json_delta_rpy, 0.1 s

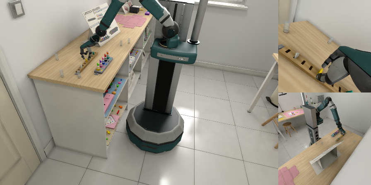R 174 -569 848, 12 0 -99, 0 -100 0, 12, tips 15 27 125, 15 66 126, 7 44 74. Base. Camera 1305 57 1526, -77 -14 -62, -23 97 6

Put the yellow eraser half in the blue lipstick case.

{"arm": {"position": {"x": 0.2, "y": -0.2, "z": -3.1}}}
